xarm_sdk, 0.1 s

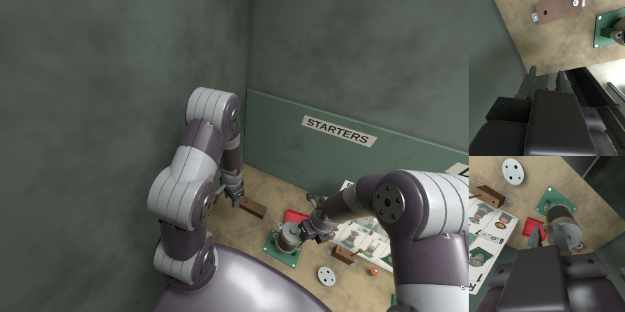R 336 -79 227, 1 1 -100, -69 73 -1, 26. L 337 231 222, -1 0 -100, -43 -90 0, 42. Base. Camera 11 39 927, 57 32 -75, 48 -88 0
right.set_servo_cartesian([335.9, -78.9, 227.2, -179.6, 0.8, -136.6])
right.set_gripper_position(235)
left.set_servo_cartesian([336.8, 230.7, 221.9, 179.8, 0.4, -25.5])
left.set_gripper_position(377)
base.move(0.0, 0.0, 0.0)

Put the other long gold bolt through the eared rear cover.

right.set_servo_cartesian([339.7, -87.4, 246.7, -179.7, 0.8, -134.6])
right.set_gripper_position(241)
left.set_servo_cartesian([337.0, 230.7, 221.9, 179.8, 0.4, -25.5])
base.move(0.1, 0.0, 0.0)
